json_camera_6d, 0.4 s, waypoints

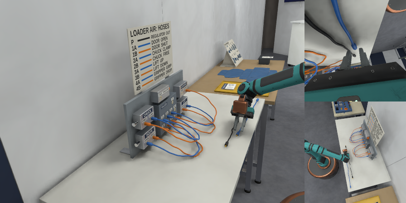R 455 142 1236, -32 90 -28, 84 13 -53, 24. Camera 650, -8 -93 -36
{"arm": {"position": [0.455, 0.142, 1.236], "rotation": [0.444, 0.410, 0.797, 0.836, 0.131, -0.533], "gripper": 0.024}}

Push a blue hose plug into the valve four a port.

{"arm": {"position": [0.455, 0.159, 1.240], "rotation": [0.441, 0.410, 0.798, 0.838, 0.130, -0.530], "gripper": 0.024}}
